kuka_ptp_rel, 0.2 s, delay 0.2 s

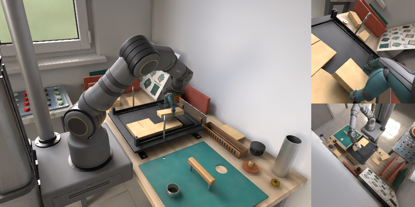R joints 41 36 58 105 -8 45 -66, 458 108 99, -3 -20 -98, 18 96 -20, 51, tips 13 7 104, 18 70 105, 3 70 105. Torso joints 516. Base. Camera -42 -589 601, 45 75 -48, 87 -50 4

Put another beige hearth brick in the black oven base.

PTP_REL {A1 0.07, A2 -0.04, A3 0.16, A4 0.30, A5 0.02, A6 -0.25, A7 -0.18}
GRIP(36.2)
